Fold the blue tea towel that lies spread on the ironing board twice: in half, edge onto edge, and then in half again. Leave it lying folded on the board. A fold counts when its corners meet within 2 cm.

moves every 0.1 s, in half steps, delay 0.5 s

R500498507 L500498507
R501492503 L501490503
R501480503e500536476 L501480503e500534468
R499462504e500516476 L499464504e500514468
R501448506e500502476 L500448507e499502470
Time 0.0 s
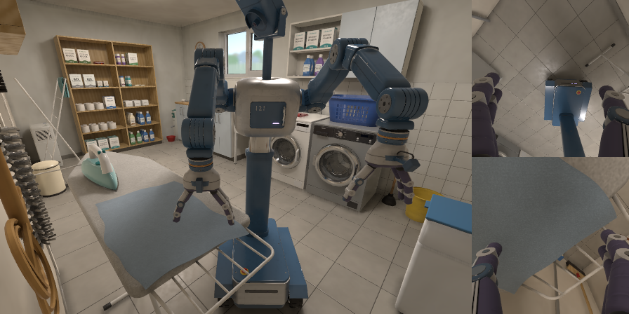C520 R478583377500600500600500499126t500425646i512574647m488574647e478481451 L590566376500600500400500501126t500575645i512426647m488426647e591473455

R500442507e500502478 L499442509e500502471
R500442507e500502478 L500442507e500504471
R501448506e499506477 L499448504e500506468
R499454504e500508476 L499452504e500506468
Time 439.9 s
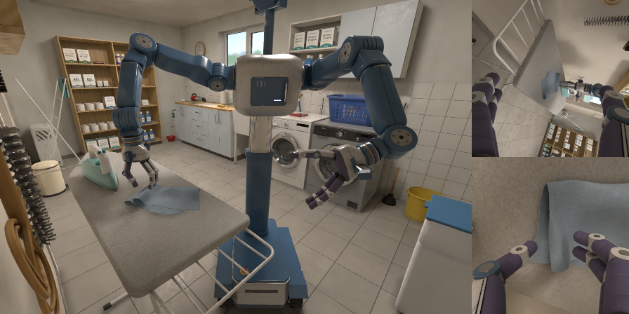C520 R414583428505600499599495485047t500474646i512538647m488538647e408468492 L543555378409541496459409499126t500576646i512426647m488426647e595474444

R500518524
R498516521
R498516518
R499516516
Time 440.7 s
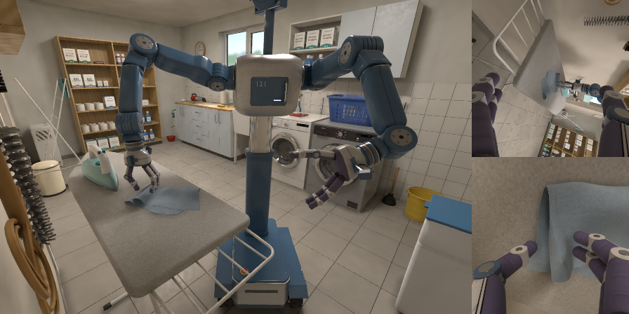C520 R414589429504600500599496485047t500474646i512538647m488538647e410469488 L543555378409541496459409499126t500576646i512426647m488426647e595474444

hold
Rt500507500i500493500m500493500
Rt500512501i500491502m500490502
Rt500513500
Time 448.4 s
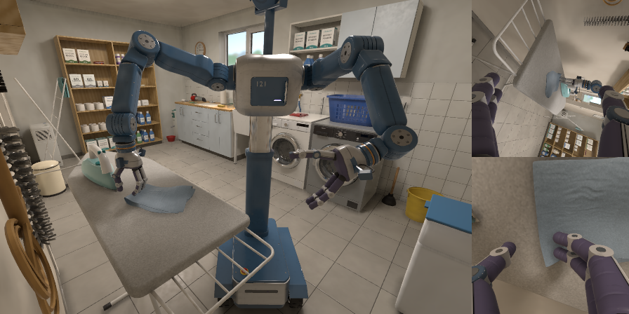C520 R407587422499600500597501476050t500445646i512512647m488511647e414468481 L543555378409541496459409499126t500576646i512426647m488426647e595474444

R488502518501504503500
R488502518
R489502517502502504500
R492500516
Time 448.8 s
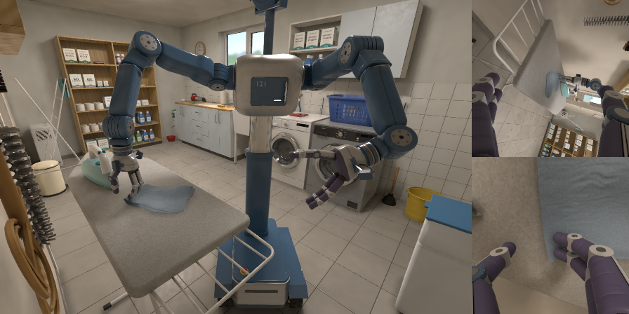C520 R404589421496600501597504475050t500445646i512512647m488511647e416469478 L543555378409541496459409499126t500576646i512426647m488426647e595474444

hold
hold
hold
hold
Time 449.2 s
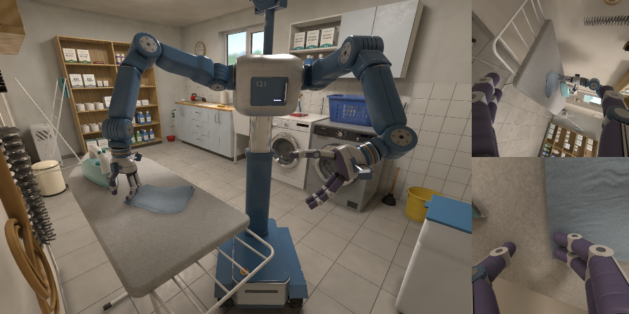C520 R402591422495600501596505473050t500445646i512512647m488511647e416470478 L543555378409541496459409499126t500576646i512426647m488426647e595474444

R497482515
R497472515
R496466517
R496464519501502498500
R495464521
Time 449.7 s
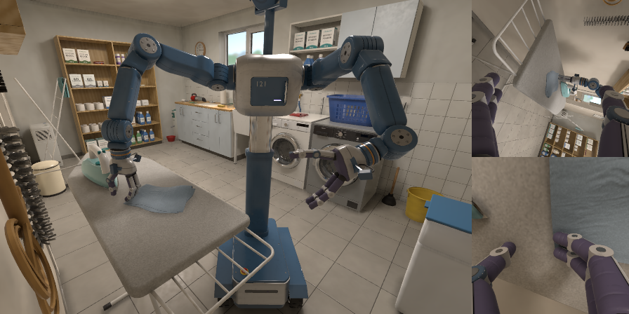C520 R402592422494600502596506473050t500445646i512512647m488511647e416471477 L543555378409541496459409499126t500576646i512426647m488426647e595474444

R494466523499500497500
R494468523499500497500
R497468522
R498476521501502498500
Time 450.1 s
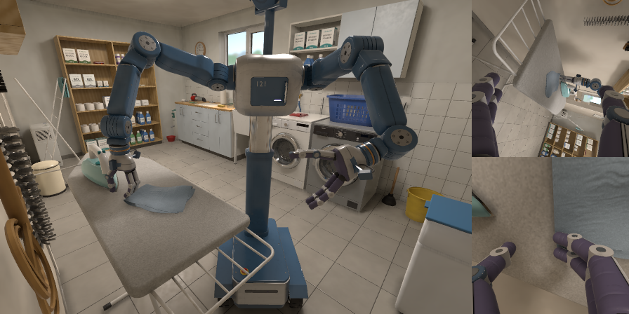C520 R401587422494600501596506473050t500445646i512512647m488511647e414469482 L543555378409541496460409499126t500576646i512426647m488426647e595474444

hold
hold
hold
hold
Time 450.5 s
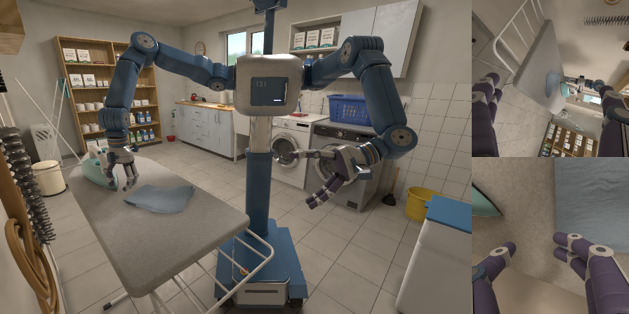C520 R401582424496600500596504473050t500445646i512512647m488511647e410468488 L543555378409541496459409499126t500576646i512426647m488426647e595474444

R496494519499490494500
R496492524497478491500
R495492525496474488500
R494494527496474488500
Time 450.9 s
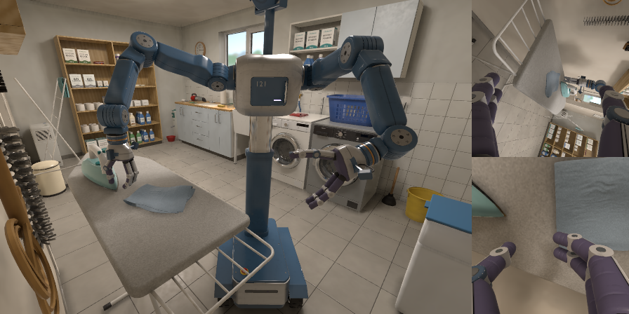C520 R401581424496600500596504473050t500445646i512512647m488511647e410468489 L543555378409541496459409499126t500576646i512426647m488426647e595474444

R495492525496474488500
R495492525496472488500
R496492527496474488500
R496492527495474489500
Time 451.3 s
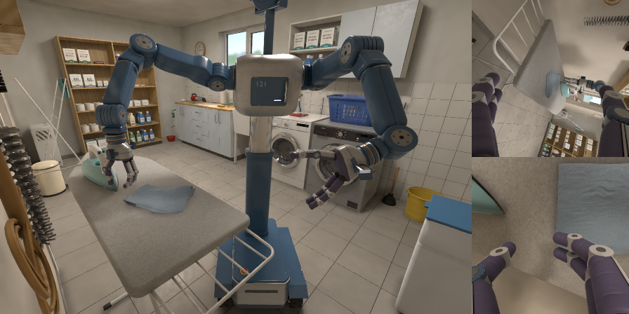C520 R401581425502600498599498485050t500445646i512512647m488511647e407470493 L543555378409541496460409499126t500576646i512426647m488426647e595474444

R496490527495474489500
R496490527496474488500
R495490525496474488500
R498492525496472488500
